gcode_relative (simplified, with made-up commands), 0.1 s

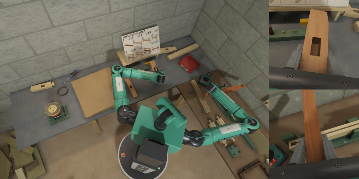R 631 -472 224, 45 -66 -61, -83 -56 1, 32. L 643 157 200, 70 36 -61, 46 -89 0, 44. Base. Camera -308 101 1527, 46 11 -88, 32 -95 5

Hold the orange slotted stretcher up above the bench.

T1 G91 G1 X0.0 Y0.0 Z0.0 A0.0 B0.0 C0.0 S21.7
T2 G91 G1 X8.7 Y-9.3 Z-23.9 A-0.1 B0.0 C2.8 S33.8
